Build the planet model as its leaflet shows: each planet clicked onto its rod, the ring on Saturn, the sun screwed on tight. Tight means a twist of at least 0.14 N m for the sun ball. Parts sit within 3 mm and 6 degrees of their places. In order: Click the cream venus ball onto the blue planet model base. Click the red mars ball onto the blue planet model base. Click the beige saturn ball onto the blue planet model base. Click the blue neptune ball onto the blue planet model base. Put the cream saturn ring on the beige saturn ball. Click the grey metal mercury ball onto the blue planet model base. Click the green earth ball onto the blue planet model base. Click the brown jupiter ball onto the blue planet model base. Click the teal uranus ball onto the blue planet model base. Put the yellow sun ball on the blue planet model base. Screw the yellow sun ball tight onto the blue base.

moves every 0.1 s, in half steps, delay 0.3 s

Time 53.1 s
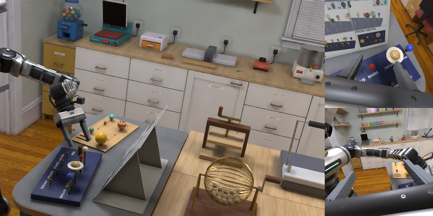C523 R377645588529507596595487472110e318699544 L455699601552573455434500425066e422679693

L510500612500470500496
L508502612500472500500
L510502610502474500496
L510502610502474500500
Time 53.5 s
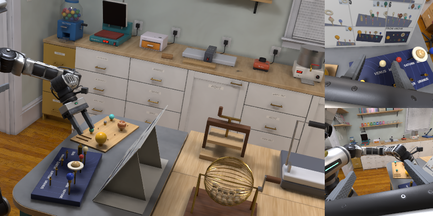C523 R377645588529507596595487472110e318699544 L457698625561572467452500412055e421678710

L508502610500474500495
L508500610500474500500
L508502610500474500496
L508502610500474500500
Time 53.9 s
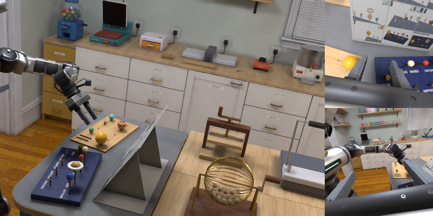C523 R377645588529507596595487472110e318699544 L458698649567572480471500404046e415675728

L508506610500474500495
L508512608500474500500
L505522606502474500497
L505530604502474500500
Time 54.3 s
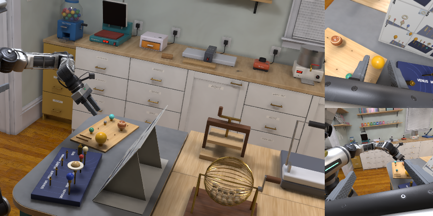C523 R377645588529507596595487472110e318699544 L460698674570572493490500400037e405669745

L505538600500478500500
L505548596500484500500
L504558588500488500500
L506562580500490500500
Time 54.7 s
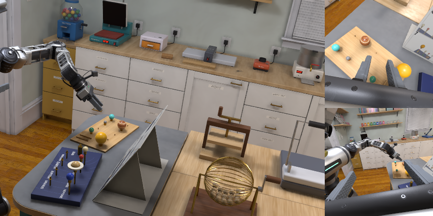C523 R377645588529507596595487472110e318699544 L461705700570571508512500401034e390657759

L502558564500492500500e481492509
L501548546500492500500e492502505
L502530528
hold
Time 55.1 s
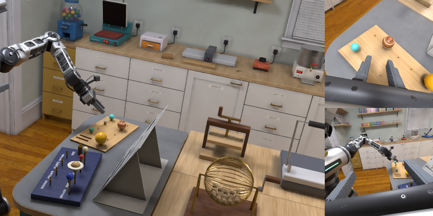C523 R377645588529507596595487472110e318699544 L462716716569571513519500402034e384651762

hold
hold
L500500500
L502504500
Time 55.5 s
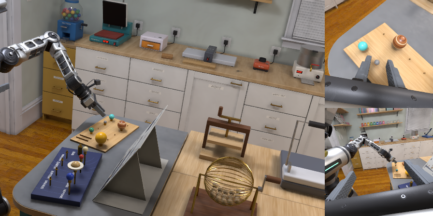C523 R377645588529507596595487472110e318699544 L462722721568571515522500402034e383651762

L508526501
L514548503
L514548503
L510538501
L508526501
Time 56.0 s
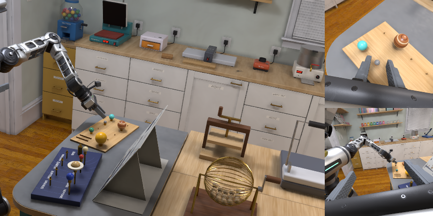C523 R377645588529507596595487472110e318699544 L464727721568571515522500402034e385653761

L506518502
L502510500
hold
hold
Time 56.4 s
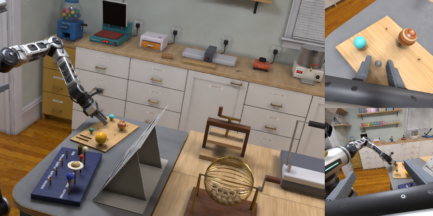C523 R377645588529507596595487472110e318699544 L466734722568571515522500402034e388656760

L500500500500500500473
hold
hold
hold
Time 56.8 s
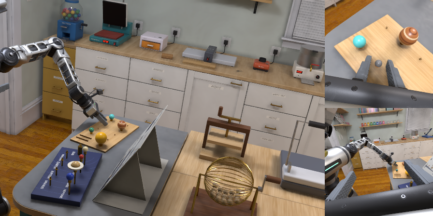C523 R377645588529507596595487472110e318699544 L466734722568571515522500402016e388657760

L500498500
L500484500
L500468500
L497460492500502500500
L494458476500506500500
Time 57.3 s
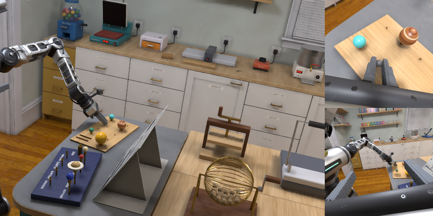C523 R377645588529507596595487472110e318699544 L466734722568571515522500402013e388657760

L489448455500510500500
L481442433500514500500
L474454418500518500500
L473470408500522500500
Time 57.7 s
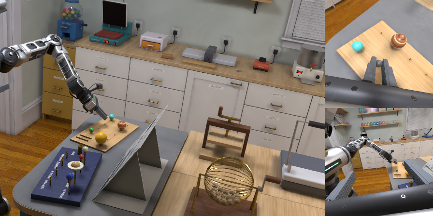C523 R377645589529507596595487472110e318699544 L465725718569571513519500402013e386654761

L473482404500528500500
L471490400500534500500
L469496394500536500500
L468498390500534500500
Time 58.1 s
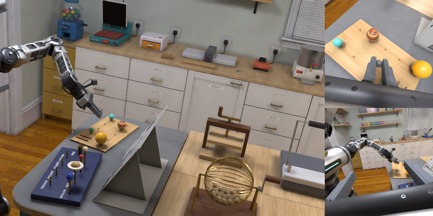C523 R377645589529507596595487472110e318699544 L459716699570571503504500400013e388656760

L466498388500532500500
L466500388498534500500
L466500390498534500500e545540449
L464502392500534500500
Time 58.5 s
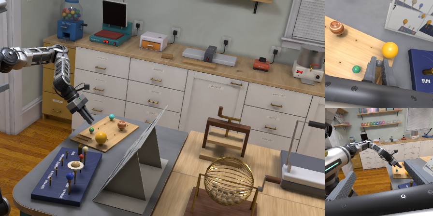C523 R377645589529507596595487472110e318699544 L452715676568572485477500403013e396664754

L467502394500534500500
L467504396498532500500
L467506398498526500500
L469506404500518500500
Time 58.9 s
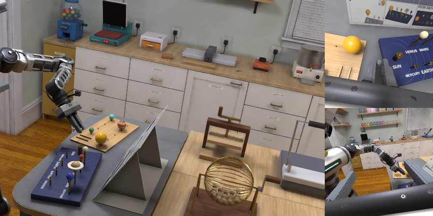C523 R377645589529507596595487472110e318699544 L445715651562571467453500412013e406674743

L475506424500512500500
L482506447500508500500e515512453
L490504475
hold
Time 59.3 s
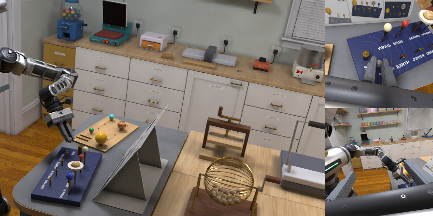C523 R377645588529507596595487472110e318699544 L438716629555571457438500421013e414683727

hold
hold
L508508495
L511516491
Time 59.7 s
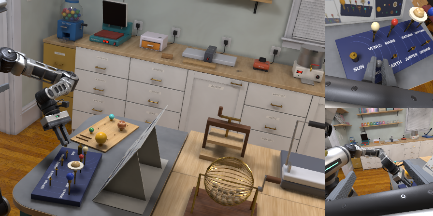C523 R377645588529507596595487472110e318699544 L436717624554571456436500423013e416685720

L508518493
L504516498
L500512500
L500510500
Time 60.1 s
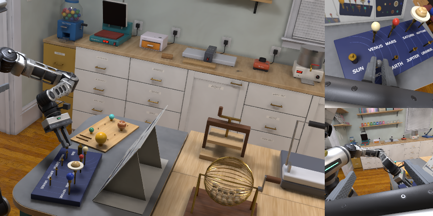C523 R377645588529507596595487472110e318699544 L438719623554572456437500423013e416685719

L500506500
hold
hold
L500508500
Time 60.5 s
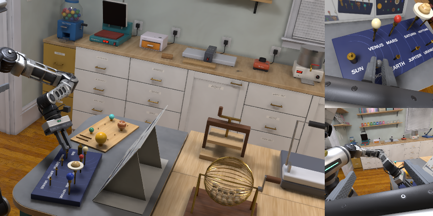C523 R377645588529507596595487472110e318699544 L438722623554571456437500423013e415687719

L500514500
L500514500
L500518500500500500500
L500522500
L500526500
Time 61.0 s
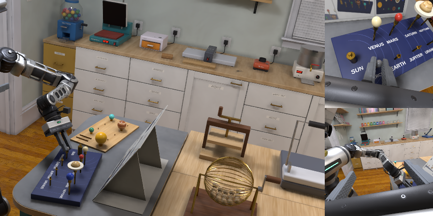C523 R377645589529507596595487472110e318699544 L438723623554571455437500423013e415687720

hold
hold
L500512500
L500502500504500506514
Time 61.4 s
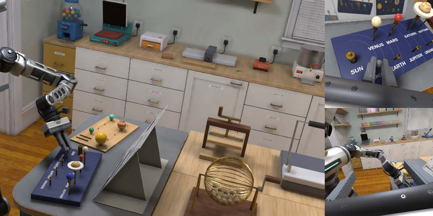C523 R376645589529507596595487472110e318699544 L438723623556569454437500423013e414688720

L500498500
hold
hold
L500496500
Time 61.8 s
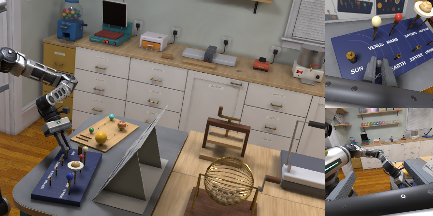C523 R377646588529507596595487472110e318699544 L438723623555571455437500423018e415688720

L496482504
L493466511
L496458522500494500500
L503456536500488498500
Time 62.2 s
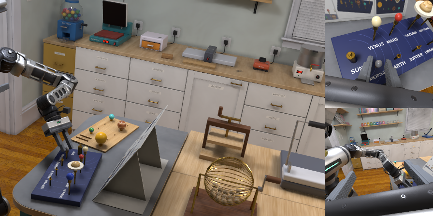C523 R377645588529507596595487472110e318699544 L438722623554571456437500423027e415687719

L510464559500484498500
L516474579500480500503
L517486577500472500500e485474547
L515494567500466498506
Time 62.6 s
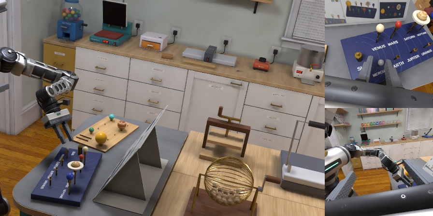C523 R377645588529507596595487472110e318699544 L437714628557571458440500420027e415684722

L515498567500464498500
L515498573500464498503
L518498579500464498500
L518502581500464498503
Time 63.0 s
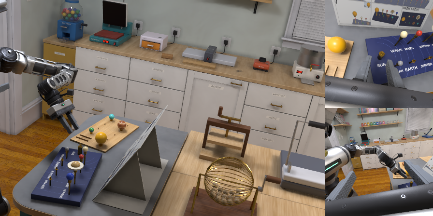C523 R377645589529507596595487472110e318699544 L440710644564570470457500410033e412679732

L516506579500464498500
L513506575500464498500
L513510571500464498500
L513516569500464498500
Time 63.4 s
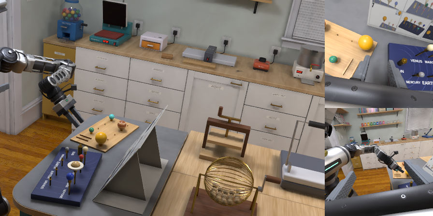C523 R377645588529507596595487472110e318699544 L444710662571569488484500401039e408676740

L513530575502472500500
L514540581502480500503
L511542565500488500500
L507536542500492500500
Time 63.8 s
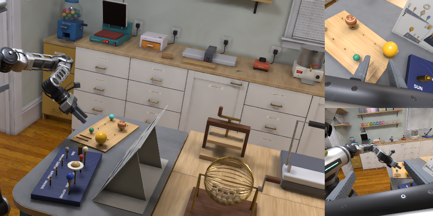C523 R377645588529507596595487472110e318699544 L447712678573568508511500401039e404673746

L503522520
L500506506500498500500
hold
hold
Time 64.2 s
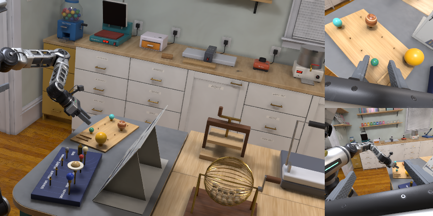C523 R377645589529507596595487472110e318699544 L449721692572568516522500402042e398668752

hold
hold
L510526501
L518550503
L516550505
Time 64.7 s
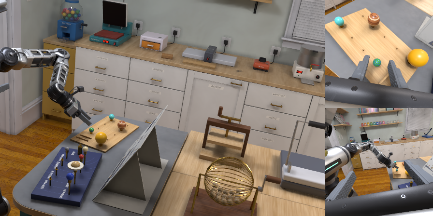C523 R377645588529507596595487472110e318699544 L449721693571568517523500403042e398668752

L510538503
L508526501
L506518502
L502512502
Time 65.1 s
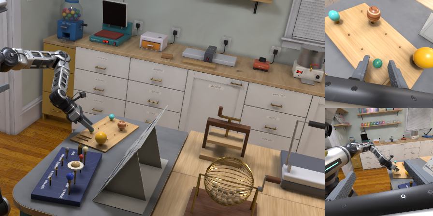C523 R377645589529507596595487472110e318699544 L452730693571568517523500403042e399672751

L500504500
hold
L500498498500500500470
hold
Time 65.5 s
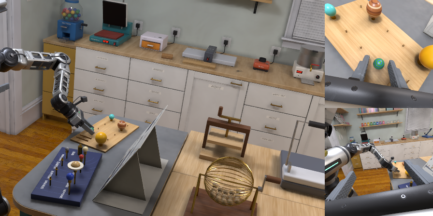C523 R377645588529507596595487472110e318699544 L453734694571568517523500403042e399673751

L500500500
hold
L500498502
L500486500
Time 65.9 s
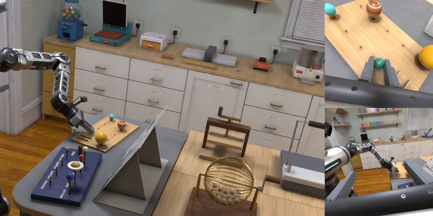C523 R377645588529507596595487472110e318699544 L453734693571568517523500403021e399673750

L500472498
L500464494500502500500
L499456488500504500500
L494442472500508500500
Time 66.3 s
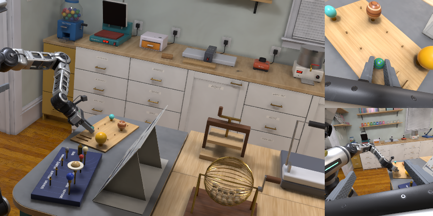C523 R377645589529507596595487472110e318699544 L453732693571568517523500403021e399672751

L491434457500514500500
L487440435500516500500e524510476
L484454419500516500500e539524455
L484472419500522500500
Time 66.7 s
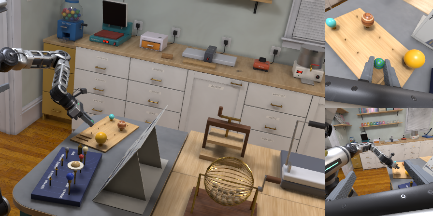C523 R377645589529507596595487472110e318699544 L452720689572568513518500402021e399670751

L487484429500532500500
L487490431500536498500
L485494425500536500500
L482498415500534500500
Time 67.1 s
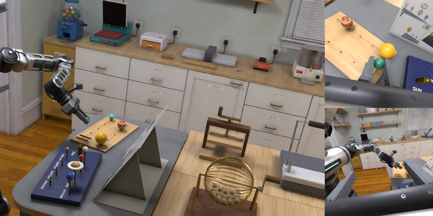C523 R377645588529507596595487472110e318699544 L449712672573568502502500400021e405673744

L482498411498534500500
L480500411498536500500
L480500413500536500500
L480502417500536500500e519508461
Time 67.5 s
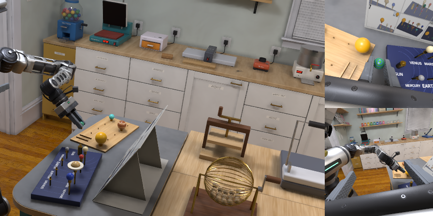C523 R377645588529507596595487472110e318699544 L446710655571568482475501403021e409677738

L480504419498536500500
L481506423498534500500
L481508423500530500500
L480512417500524500500
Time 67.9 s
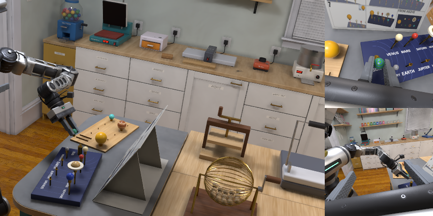C523 R377645588529507596595487472110e318699544 L442711636564568464450500413021e414681728

L480518415500518500500
L483518431500512500500
L489516453498510500500
L494508478
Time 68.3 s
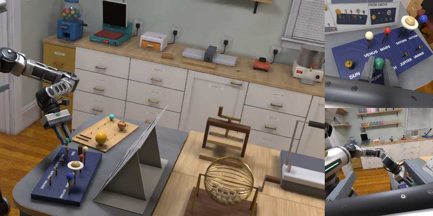C523 R377645589529507596595487472110e318699544 L437713618554568451433500426021e417685717

L498504496
hold
L500500500
hold
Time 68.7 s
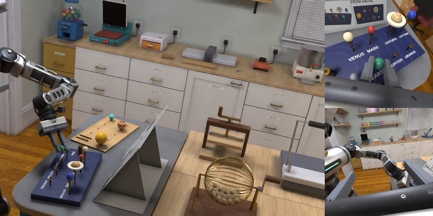C523 R377645589529507596595487472110e318699544 L435716609552568448429500430021e418688709

L506508494
L511516489
L508518493
L502516498
L500514500
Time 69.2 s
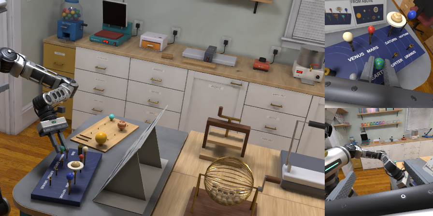C523 R377645589529507596595487472110e318699544 L436717608552568448429500430021e417689708

L500512500
hold
L500502500
hold
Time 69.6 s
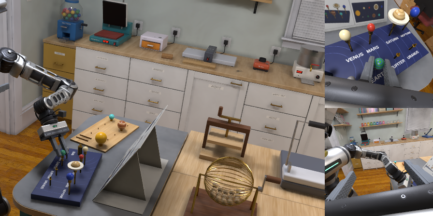C523 R377645589529507596595487472110e318699544 L437720607552568448429500430021e417690708

hold
L500506500e502494500
L500512500
L500514500
L500518502
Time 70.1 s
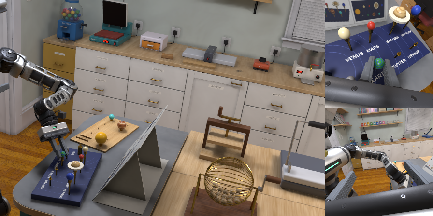C523 R377645588529507596595487472110e318699544 L437721607552568448429500430021e417690708

L500522502
L500526502
hold
hold
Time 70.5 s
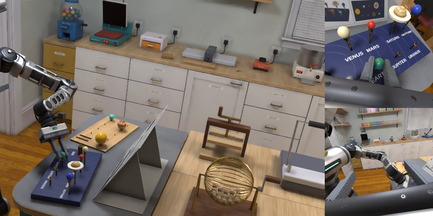C523 R376645589529507596595487472110e318699544 L437722607552566447429500430021e417690708

L500512500
L500502500504500504514
L500498500
hold
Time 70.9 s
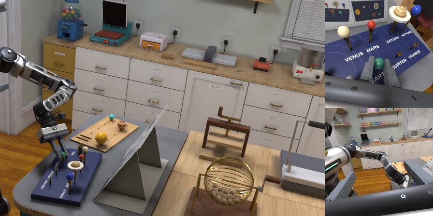C523 R376645589529507596595487472110e318699544 L437722607553566446429500430021e416691708

hold
L498498502
L496484504
L495466510
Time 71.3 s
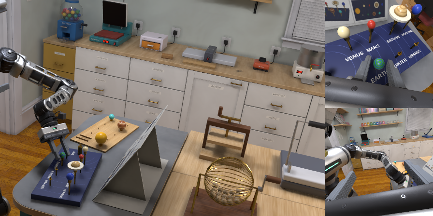C523 R377645588529507596595487472110e318699544 L437722607552567447429500430035e417690708

L500460522500496500500
L509462535500492500500
L524466556500490500500
L537470576500486500503
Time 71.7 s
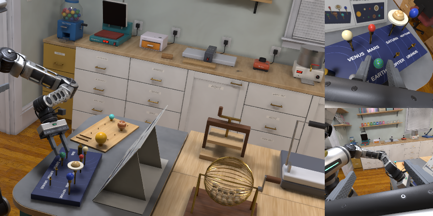C523 R377645588529507596595487472110e318699544 L436717609552568448429500429035e417689709

L542480587500480500500
L544490589500476498505e483472567
L549494593500472498500e480470564
L549496597500470498504
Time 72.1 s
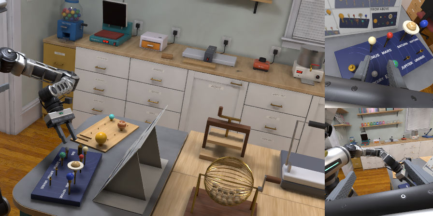C523 R377645589529507596595487472110e318699544 L442710623557567453436500423038e417684718

L549498597500470498500
L547500597500470498504
L547500597500472498500
L547500599500474500504
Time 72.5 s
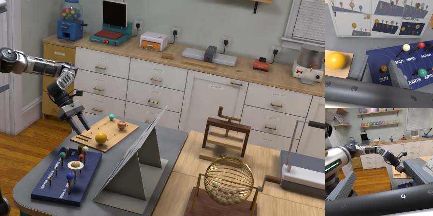C523 R377645588529507596595487472110e318699544 L452709644567566466454500411047e412678733

L549500599500472500500
L547502599500472498504
L547506597500472498500
L547510599500470498500
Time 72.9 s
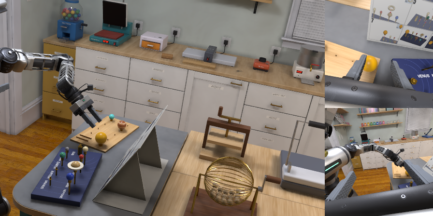C523 R377645589529507596595487472110e318699544 L464709669573566482477500403055e403670747

L545514597500472498500
L543520595502476500500
L542526589500482500500
L540532581500486498503
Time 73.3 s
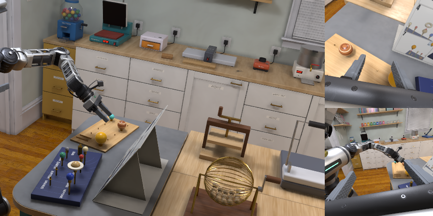C523 R377645588529507596595487472110e318699544 L473710688576565497496500400059e398666752

L529530564500490498500
L519526543500494500500
L510514523
hold
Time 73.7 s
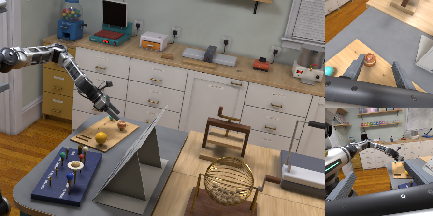C523 R377645589529507596595487472110e318699544 L482716707576564507509500400062e394662756

hold
hold
hold
hold
L510526499
